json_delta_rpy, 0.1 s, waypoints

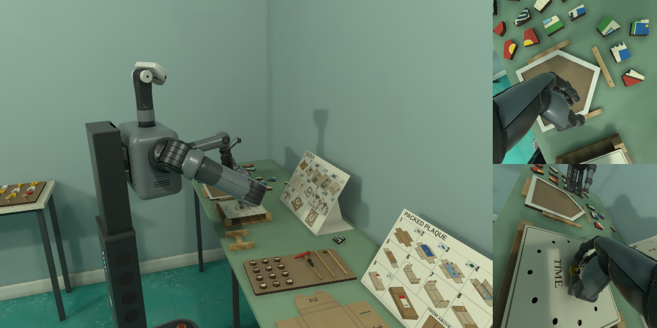R 502 97 42, -5 3 -100, 68 73 -2, 6, tips 16 30 107, 25 61 108, 6 44 64, -13 42 57. L 600 355 108, 9 -71 -70, -8 -71 70, 29, tips 17 -24 124, 26 -69 125, 6 -70 125, -15 -70 121. Base. Camera -291 -1381 830, 46 83 -32, 87 -49 -2

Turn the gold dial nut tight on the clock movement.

{"right": {"position": {"x": -0.4, "y": -1.5, "z": 0.0}, "rotation": {"roll": 0.4, "pitch": -0.6, "yaw": -39.2}, "grip": 0.00, "thumb": {"thumb_x": 2.2, "thumb_y": 4.8, "thumb_z": -1.6}, "index": {"index_x": 0.1, "index_y": -3.7, "index_z": -1.8}, "middle": {"middle_x": 0.0, "middle_y": 1.0, "middle_z": -0.8}, "ring": {"ring_x": 0.0, "ring_y": 1.0, "ring_z": -0.9}}, "left": {"position": {"x": -0.2, "y": 0.2, "z": -0.3}, "rotation": {"roll": 0.2, "pitch": 0.1, "yaw": -0.1}, "thumb": {"thumb_x": 0.1, "thumb_y": -0.1, "thumb_z": 0.0}, "index": {"index_x": 0.3, "index_y": -0.7, "index_z": 0.0}, "middle": {"middle_x": 0.0, "middle_y": -0.8, "middle_z": 0.6}, "ring": {"ring_x": -0.3, "ring_y": 0.0, "ring_z": 0.0}}}
